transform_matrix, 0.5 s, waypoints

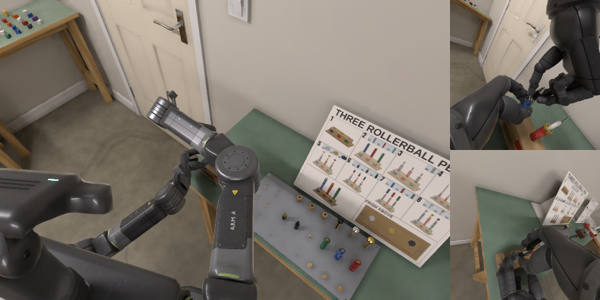R 566 7 102, 1 -1 -100, 37 -93 1, 10, tips 13 33 124, 24 61 126, 5 56 124, -10 43 56, -22 42 51. L 564 8 59, 73 -61 -30, -64 -77 1, 10, tips 15 -34 124, 23 -58 126, 6 -59 125, -10 -43 56, -22 -42 51. Base. Camera 17 -259 868, 57 21 -79, 29 -96 -5
right matrix: 0.930 0.368 0.006 0.566 0.368 -0.930 -0.007 0.007 0.003 0.008 -1.000 0.102; gripper: 0.010; thumb: 0.013 0.033 0.124; index: 0.024 0.061 0.126; middle: 0.005 0.056 0.124; ring: -0.010 0.043 0.056; little: -0.022 0.042 0.051
left matrix: 0.237 -0.640 0.731 0.564 -0.191 -0.768 -0.611 0.008 0.952 0.005 -0.305 0.059; gripper: 0.010; thumb: 0.015 -0.034 0.124; index: 0.023 -0.058 0.126; middle: 0.006 -0.059 0.125; ring: -0.010 -0.043 0.056; little: -0.022 -0.042 0.051
base: 0.000 0.000 0.000

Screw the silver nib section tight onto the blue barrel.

right matrix: 0.163 0.987 -0.005 0.565 0.987 -0.163 -0.002 0.006 -0.003 -0.004 -1.000 0.102; gripper: 0.019; thumb: 0.014 0.029 0.124; index: 0.024 0.064 0.125; middle: 0.006 0.064 0.126; ring: -0.009 0.039 0.064; little: -0.022 0.039 0.059
left matrix: 0.237 -0.641 0.731 0.562 -0.192 -0.768 -0.611 0.007 0.952 0.004 -0.305 0.059; gripper: 0.000; thumb: 0.015 -0.041 0.122; index: 0.022 -0.052 0.124; middle: 0.005 -0.052 0.122
